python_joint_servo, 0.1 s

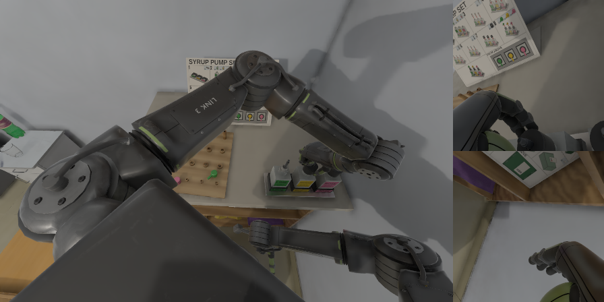R joints 56 3 -125 94 -135 95 -83, 241 -77 686, -36 -56 -75, 91 -4 -40, 96, tips 15 -12 123, 21 106 124, 4 106 125, -13 107 122, -28 104 102. L joints 94 -1 -109 84 74 -101 144, 479 0 945, 1 0 -100, -52 -86 0, 31, tips 15 -22 124, 24 -69 125, 6 -67 125, -10 -43 56, -22 -42 51. Torso joints 457. Base. Head 37 53. Camera 82 45 1417, 47 36 -80, 61 -79 0
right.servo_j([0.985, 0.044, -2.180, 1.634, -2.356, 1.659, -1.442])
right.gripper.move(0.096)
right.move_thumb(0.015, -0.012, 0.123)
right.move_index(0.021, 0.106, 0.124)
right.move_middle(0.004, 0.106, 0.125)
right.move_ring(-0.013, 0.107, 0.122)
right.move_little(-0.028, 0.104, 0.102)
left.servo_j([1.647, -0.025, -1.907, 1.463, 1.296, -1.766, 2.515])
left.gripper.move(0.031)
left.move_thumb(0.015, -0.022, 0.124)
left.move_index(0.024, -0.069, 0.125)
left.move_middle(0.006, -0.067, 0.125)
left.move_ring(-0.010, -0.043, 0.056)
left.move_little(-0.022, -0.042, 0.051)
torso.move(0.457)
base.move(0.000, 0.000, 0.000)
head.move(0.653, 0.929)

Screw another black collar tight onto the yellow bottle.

left.servo_j([1.647, -0.023, -1.906, 1.465, 1.296, -1.766, 2.516])
left.gripper.move(0.017)
left.move_thumb(0.018, -0.036, 0.121)
left.move_index(0.023, -0.062, 0.123)
left.move_middle(0.006, -0.062, 0.123)
